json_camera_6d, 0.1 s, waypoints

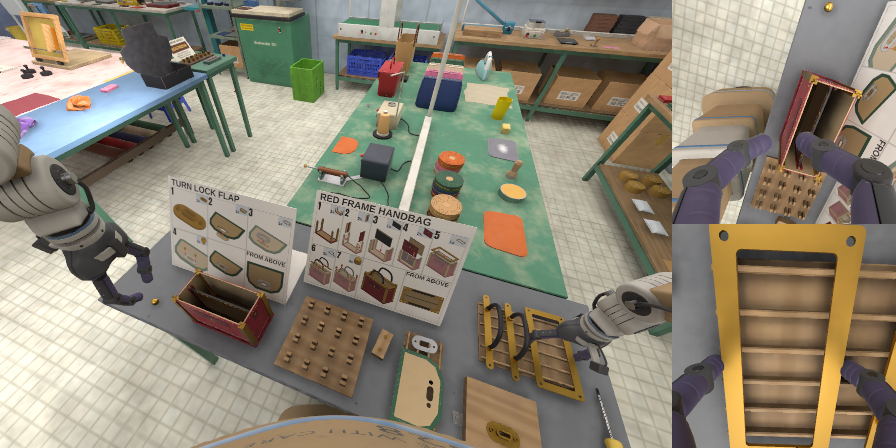R 562 325 666, 0 67 75, -95 -24 22, 96, tips 0 -58 146, 0 55 146. L -365 116 479, 0 67 74, 0 -74 67, 20, tips 0 18 146, 0 -18 147. Base. Head 0 48. Camera 734, 0 -67 -74
{"right": {"position": [0.562, 0.325, 0.666], "rotation": [-0.324, 0.706, -0.630, -0.946, -0.240, 0.217], "gripper": 0.096, "thumb": [0.000, -0.058, 0.146], "index": [0.000, 0.055, 0.146]}, "left": {"position": [-0.365, 0.116, 0.479], "rotation": [-1.000, 0.001, 0.001, 0.000, -0.740, 0.673], "gripper": 0.020, "thumb": [0.000, 0.018, 0.146], "index": [0.000, -0.018, 0.147]}, "base": [0.000, 0.000, 0.000], "head": [-0.001, 0.837]}

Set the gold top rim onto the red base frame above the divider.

{"right": {"position": [0.562, 0.325, 0.666], "rotation": [-0.310, 0.708, -0.634, -0.951, -0.232, 0.206], "gripper": 0.079, "thumb": [0.000, -0.040, 0.147], "index": [0.000, 0.026, 0.145]}, "left": {"position": [-0.364, 0.115, 0.478], "rotation": [-1.000, 0.000, 0.000, 0.000, -0.740, 0.673], "gripper": 0.020, "thumb": [0.000, 0.019, 0.146], "index": [0.000, -0.019, 0.147]}, "base": [0.000, 0.000, 0.001], "head": [0.000, 0.837]}
